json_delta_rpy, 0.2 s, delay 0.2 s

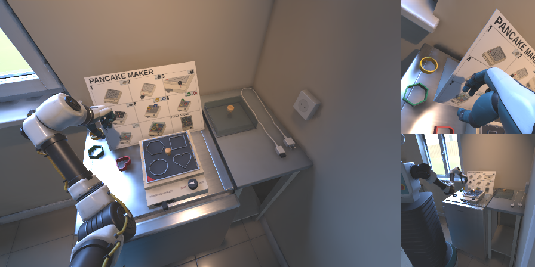R 548 -432 991, -3 -5 -100, 74 -67 1, 33, tips 15 23 124, 24 70 126, 6 71 125, -10 40 66, -21 39 60. Base. Camera -12 -381 1503, 46 -44 -77, -69 -72 0

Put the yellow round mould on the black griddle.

{"arm": {"position": {"x": 0.4, "y": 0.0, "z": -0.2}}, "base": {"forward": -0.1, "left": 0.0, "turn_left": 1.4}}
